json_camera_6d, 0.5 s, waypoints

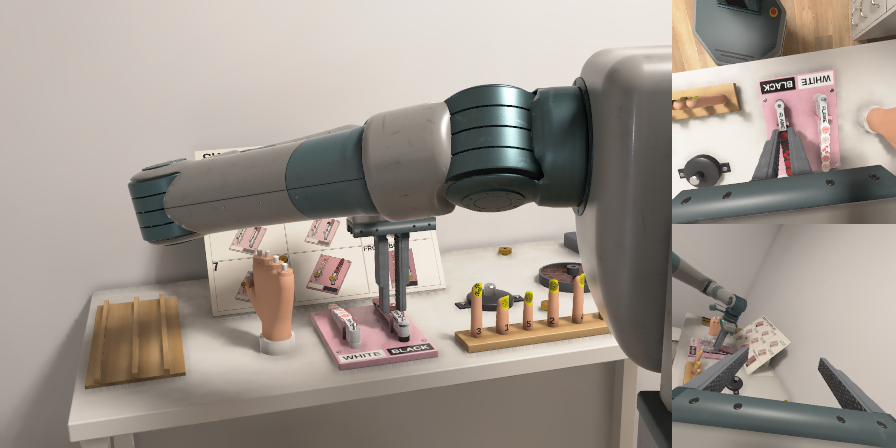R 523 -192 1230, -89 -1 45, 36 -61 70, 128. L 89 124 1244, 4 96 26, -97 10 -21, 15. Camera 498, -4 -96 -26
{"right": {"position": [0.523, -0.192, 1.230], "rotation": [-0.272, -0.789, -0.551, 0.360, -0.615, 0.702], "gripper": 0.128}, "left": {"position": [0.089, 0.124, 1.244], "rotation": [0.231, 0.244, -0.942, -0.972, 0.096, -0.214], "gripper": 0.015}}

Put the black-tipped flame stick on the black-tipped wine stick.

{"right": {"position": [0.523, -0.192, 1.230], "rotation": [-0.272, -0.788, -0.553, 0.361, -0.616, 0.701], "gripper": 0.128}, "left": {"position": [0.089, 0.127, 1.244], "rotation": [0.231, 0.245, -0.942, -0.972, 0.096, -0.214], "gripper": 0.026}}
